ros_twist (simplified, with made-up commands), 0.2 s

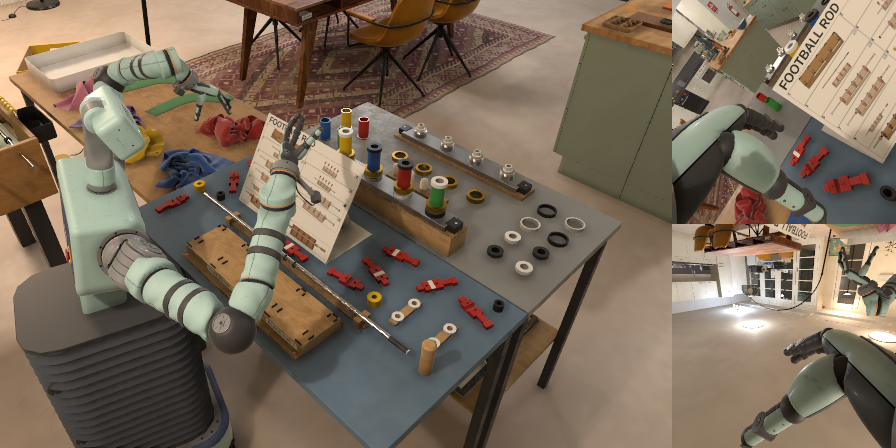R 525 -202 462, 73 16 66, -5 98 -19, 81, tips 13 -10 103, 18 89 104, 3 90 105. L 420 279 280, 0 0 -100, -100 0 0, 81, tips 13 10 103, 18 -89 104, 3 -90 105. Base. Camera 78 -1222 1089, 35 69 -64, 89 -45 0

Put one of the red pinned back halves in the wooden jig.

right_twist: {linear: {x: 0.090, y: -0.171, z: -0.191}, angular: {x: 1.62, y: 2.14, z: 0.18}}
right_gripper: {position: 0.081}
right_thumb: {thumb_x: 0.000, thumb_y: 0.000, thumb_z: 0.000}
right_index: {index_x: 0.000, index_y: 0.000, index_z: 0.000}
right_middle: {middle_x: 0.000, middle_y: 0.000, middle_z: 0.000}
left_twist: {linear: {x: 0.000, y: 0.000, z: 0.000}, angular: {x: 0.00, y: 0.00, z: 0.00}}
left_gripper: {position: 0.081}
left_thumb: {thumb_x: 0.000, thumb_y: 0.000, thumb_z: 0.000}
left_index: {index_x: 0.000, index_y: 0.000, index_z: 0.000}
left_middle: {middle_x: 0.000, middle_y: 0.000, middle_z: 0.000}
cmd_vel: {linear: {x: 0.000, y: 0.000}, angular: {z: 0.00}}
